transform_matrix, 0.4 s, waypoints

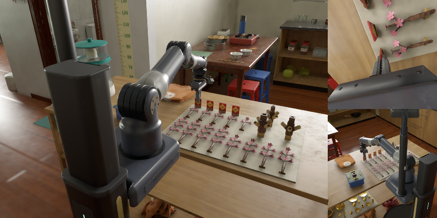R 729 85 821, 1 0 -100, -100 -2 -1, 3. Base. Camera -543 -474 1449, 76 48 -44, 52 -85 -3
matrix: 0.017 -1.000 0.009 0.729 -1.000 -0.017 0.004 0.085 -0.004 -0.010 -1.000 0.821; gripper: 0.003
base: 0.000 0.000 0.000

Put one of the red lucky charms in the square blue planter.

matrix: 0.017 -1.000 0.010 0.728 -1.000 -0.017 0.005 0.086 -0.005 -0.010 -1.000 0.860; gripper: 0.000
